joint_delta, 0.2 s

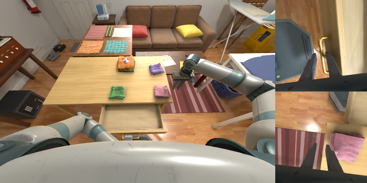R joints 58 52 -71 109 70 -90 54, 544 -307 835, 0 0 -100, 0 100 0, 30. L joints 30 17 -118 133 -2 -114 27, 189 52 685, 38 0 -93, 93 1 38, 30. Torso joints 733. Base. Head 0 57. Camera 122 -1 1444, 54 0 -84, 0 -100 0

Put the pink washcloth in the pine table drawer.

R500499500497500500498500 L503501504500508504497500 E500499
